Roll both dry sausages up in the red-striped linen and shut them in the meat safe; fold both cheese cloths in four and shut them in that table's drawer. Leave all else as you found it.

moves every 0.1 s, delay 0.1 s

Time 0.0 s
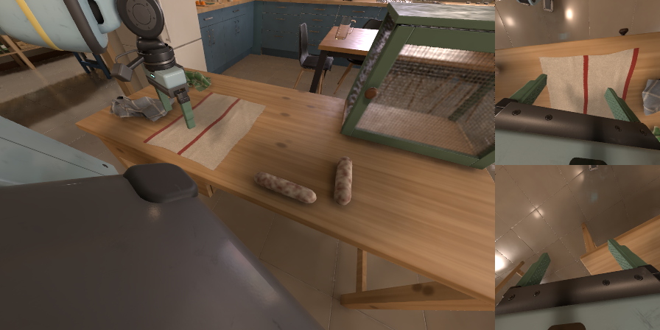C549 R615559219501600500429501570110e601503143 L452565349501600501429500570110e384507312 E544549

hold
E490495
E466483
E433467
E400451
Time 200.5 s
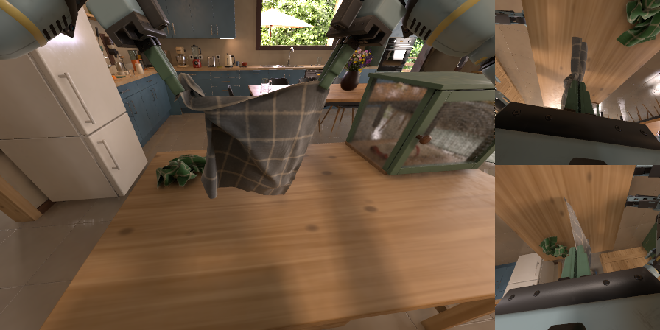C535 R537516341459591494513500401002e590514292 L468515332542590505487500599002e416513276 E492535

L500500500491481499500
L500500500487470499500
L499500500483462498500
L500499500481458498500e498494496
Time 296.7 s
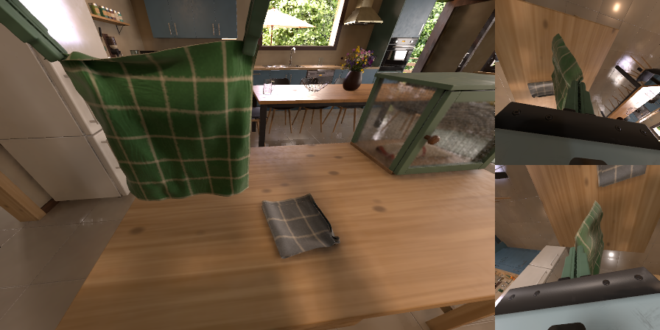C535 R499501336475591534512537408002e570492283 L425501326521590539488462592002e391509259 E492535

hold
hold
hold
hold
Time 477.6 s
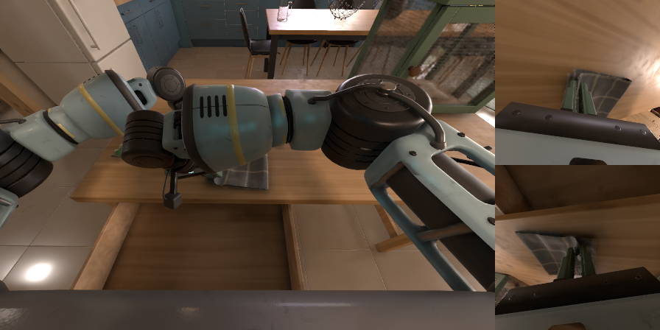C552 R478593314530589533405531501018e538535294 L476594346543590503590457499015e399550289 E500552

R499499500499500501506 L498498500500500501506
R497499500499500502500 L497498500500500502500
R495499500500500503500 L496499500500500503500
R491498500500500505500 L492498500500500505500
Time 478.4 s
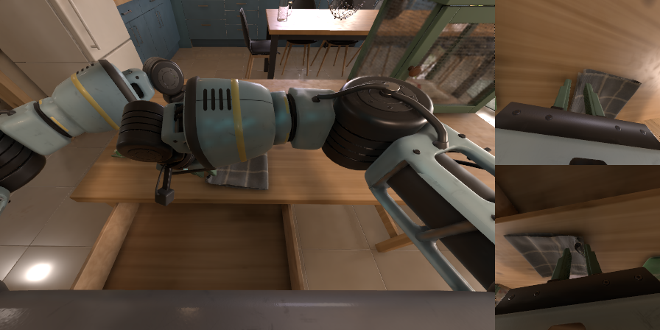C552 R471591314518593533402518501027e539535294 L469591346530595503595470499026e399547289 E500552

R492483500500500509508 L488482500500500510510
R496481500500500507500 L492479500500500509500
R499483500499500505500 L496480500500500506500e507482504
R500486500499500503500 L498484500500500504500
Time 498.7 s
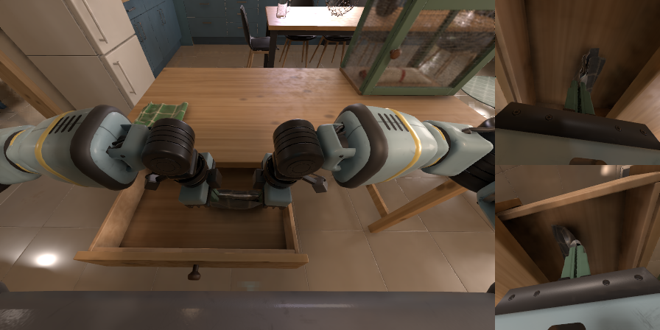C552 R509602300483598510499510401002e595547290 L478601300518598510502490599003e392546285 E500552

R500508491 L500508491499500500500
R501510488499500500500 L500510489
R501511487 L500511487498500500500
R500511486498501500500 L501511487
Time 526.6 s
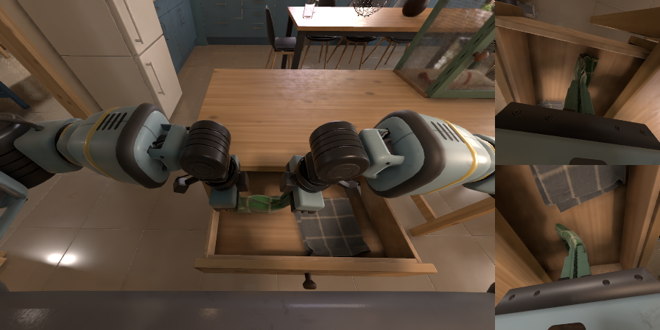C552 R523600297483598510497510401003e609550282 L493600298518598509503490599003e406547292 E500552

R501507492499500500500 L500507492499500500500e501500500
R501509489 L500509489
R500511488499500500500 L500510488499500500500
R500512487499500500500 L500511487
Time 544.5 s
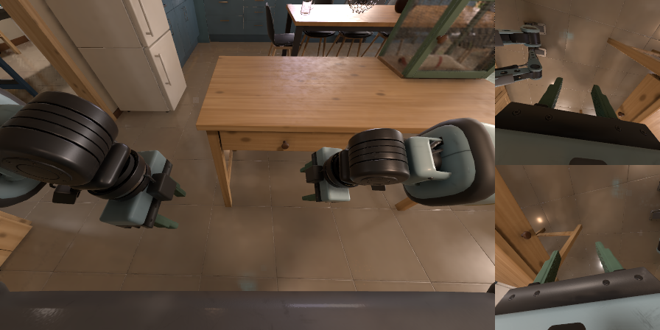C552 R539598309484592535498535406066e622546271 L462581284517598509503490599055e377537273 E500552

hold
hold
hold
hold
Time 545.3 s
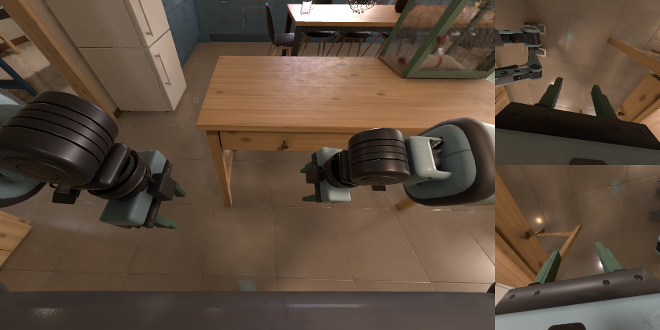C552 R539598309484592535498535406066e622546271 L463581284517598509503490599055e377537273 E500552

done
